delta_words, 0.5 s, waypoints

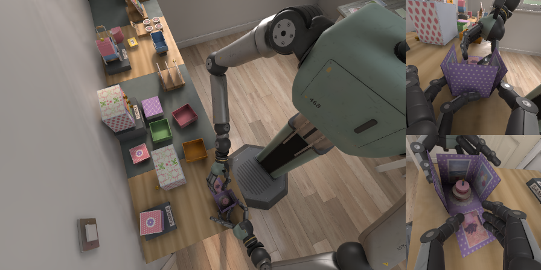R 71 978 122, -7 61 -79, -95 -29 -14, 33, tips 0 -26 145, 23 25 147, 0 25 147, -23 26 146. L 121 964 30, -44 35 83, 88 -1 48, 86, tips 0 50 145, 23 -99 132, 0 -53 147, -23 8 134. Base. Camera 1003, -1 92 39, 100 1 0

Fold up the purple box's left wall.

R down 8 away 1 tipaway 1 open 3t500498501i500500500m500500500r500496501 L right 0 tipaway 0 close 27t500464495i500501500m500520500r500493507 B500500500
